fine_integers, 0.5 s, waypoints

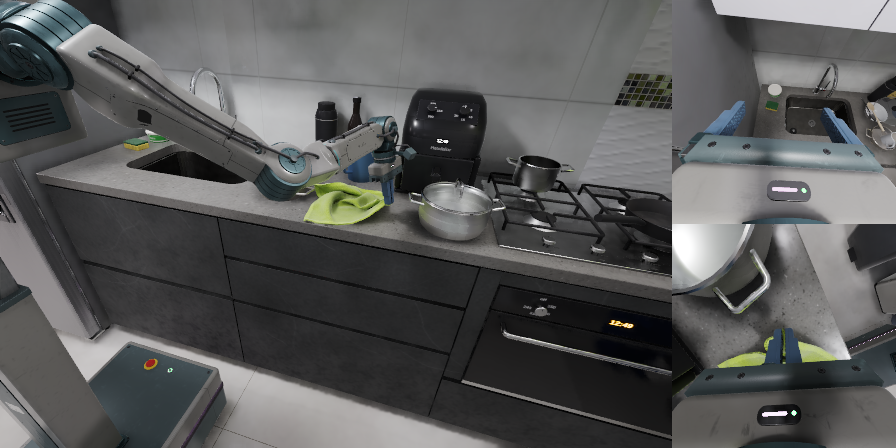R 506 -766 976, -6 -23 -97, -92 39 -3, 4. L 426 389 1566, 82 0 -58, 0 -100 -1, 110. Camera -368 -835 1411, 82 22 -52, 28 -96 3
50613,-76620,97556,16246,-24671,2298,395,42579,38921,156619,-27852,18,-14416,11000

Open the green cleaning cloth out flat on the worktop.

47317,-74970,105139,16140,-25945,2520,0,42558,38965,156618,-27908,-9,-14380,11000
